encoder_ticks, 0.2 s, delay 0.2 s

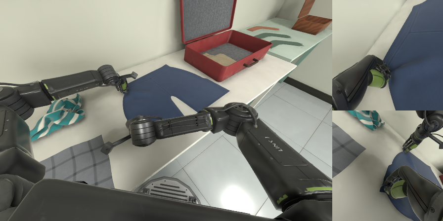R joints 71 -4 -93 111 36 -84 75, 308 178 15, 0 2 -100, 77 63 1, 0, tips 12 43 123, 19 58 125, 3 57 124, -13 52 122, -27 54 109. L joints 80 56 -91 93 -131 62 -113, 578 327 15, 2 0 -100, -95 -30 -1, 0, tips 17 -50 119, 21 -62 125, 4 -59 123, -13 -58 122, -28 -60 109. Torso joints 296. Base. Head 9 52. Camera 95 13 498, 61 9 -78, 15 -99 0
2851,2008,994,3307,2452,1088,2899,0,12,43,123,19,58,125,3,57,124,-13,52,122,-27,54,109,2956,2684,1009,3109,556,2748,763,0,17,-50,119,21,-62,125,4,-59,123,-13,-58,122,-28,-60,109,296,0,0,2048,2145,2635

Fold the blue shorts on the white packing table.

2849,2008,991,3303,2452,1090,2899,0,20,73,106,20,38,116,4,48,120,-13,51,121,-27,54,109,2952,2684,1005,3112,559,2751,763,0,19,-69,108,20,-41,117,4,-52,121,-13,-56,122,-28,-58,109,296,0,0,2048,2145,2635
